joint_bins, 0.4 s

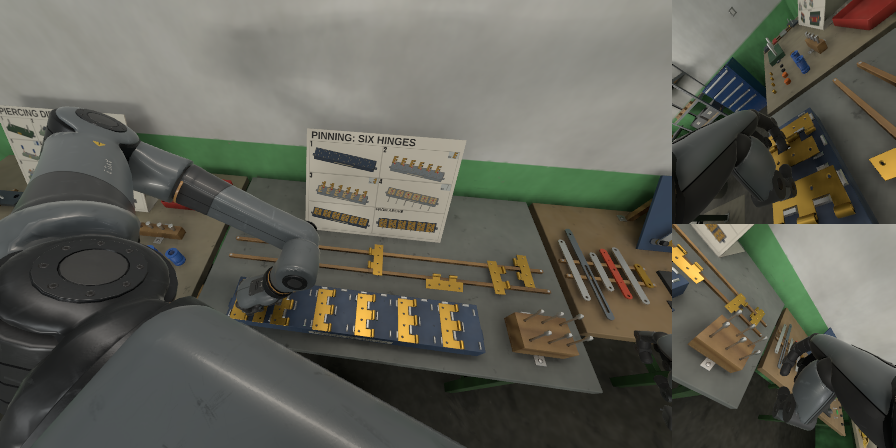R joints 88 126 -117 128 -130 30 -151, 401 -428 178, 6 -33 -94, 98 17 0, 6, tips 17 30 108, 25 62 109, 6 44 75, -13 41 66. L joints 55 74 -97 126 -113 94 9, 231 283 63, -6 -1 -100, 48 -88 -2, 10, tips 17 -27 108, 25 -63 110, 6 -45 63, -14 -43 56. Torso joints 780. Base. Head 26 54. Camera 116 32 676, 53 26 -81, 44 -90 0

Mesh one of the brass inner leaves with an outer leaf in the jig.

128 128 128 128 128 128 128 16 128 128 128 128 128 128 128 128 128 128 128 128 126 133 126 126 123 122 121 0 128 128 128 128 128 128 128 128 128 128 128 128 128 128 128 128 128 128
